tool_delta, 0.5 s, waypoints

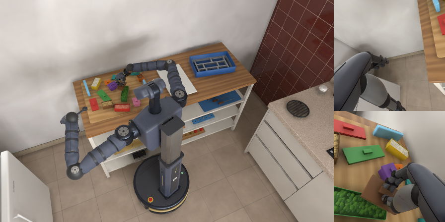R -372 1466 1406, 1 100 0, -96 1 27, 10, tips 15 35 124, 24 60 125, 6 60 125, -10 42 56, -22 42 51. L -614 1330 894, 0 100 0, 76 0 -65, 96, tips 15 12 123, 21 -106 124, 4 -106 125, -13 -107 122, -28 -104 102. Base. Camera 1572, 1 79 61, 100 -1 0

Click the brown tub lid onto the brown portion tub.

R632542498500501582490t503527487i497486494m499486493r500501499l500500500 L500499500 B500500500
